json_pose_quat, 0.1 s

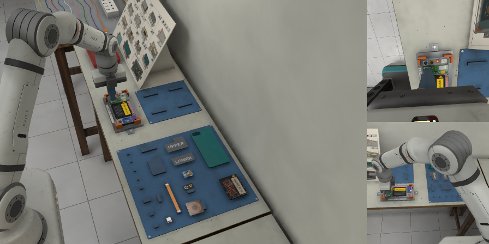R 422 461 42, 0 0 -100, 100 3 0, 0. Camera 291 -598 965, 26 66 -71, 94 -35 2
{"arm": {"position": [0.422, 0.461, 0.042], "rotation": [0.000, -0.695, -0.719, 0.003], "gripper": 0.000}}

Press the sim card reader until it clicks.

{"arm": {"position": [0.422, 0.462, 0.034]}}
